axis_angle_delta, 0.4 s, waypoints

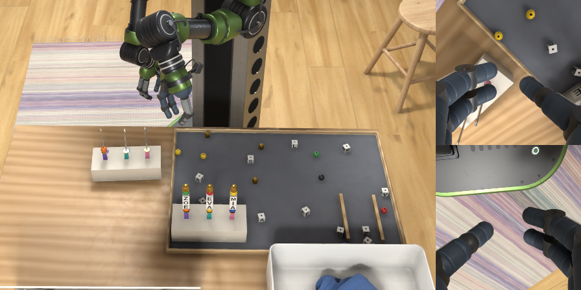R 73 -199 548, 0 0 -100, 100 0 0, 27, tips 0 -23 145, 12 22 147, -12 22 147. L 448 271 999, 1 0 -100, 18 98 0, 21, tips 0 19 146, 12 -19 147, -12 -18 147. Base. Camera 1283 1043 2102, -54 -42 -73, -63 78 2

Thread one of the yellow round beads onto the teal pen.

right rotation: -0.96 -0.27 -0.05 0.1; gripper: 2.7; thumb: 0.0 0.0 0.0; index: 0.0 0.0 0.0; middle: 0.0 0.0 0.0
left position: -4.9 4.3 -7.2; rotation: -0.01 0.02 1.00 17.9; gripper: 2.0; thumb: 0.0 0.0 0.0; index: 0.0 0.0 0.0; middle: 0.0 0.1 0.0
base: 0.0 0.0 0.0
